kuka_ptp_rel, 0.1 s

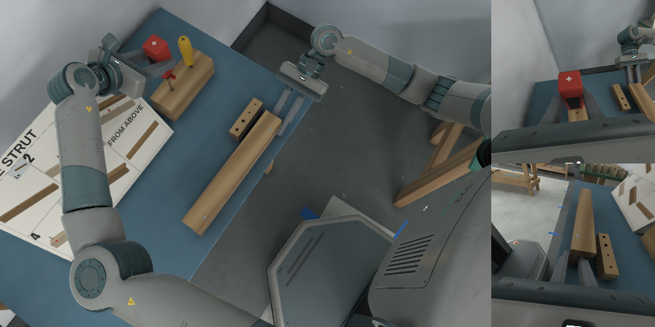R joints 10 30 -11 103 -97 88 -70, 485 -161 19, -3 80 -60, 100 5 2, 22. L joints 73 16 -69 62 -73 61 -54, 761 -68 212, 4 -77 -64, -100 -5 1, 42. Torso joints 735. Base. Camera 295 220 1002, 19 -24 -95, -80 -60 0

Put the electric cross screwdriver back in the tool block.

L: PTP_REL {A1 -0.81, A2 -0.26, A3 -0.04, A4 -0.63, A5 -0.13, A6 -0.41, A7 -0.93}
L: GRIP(31.6)
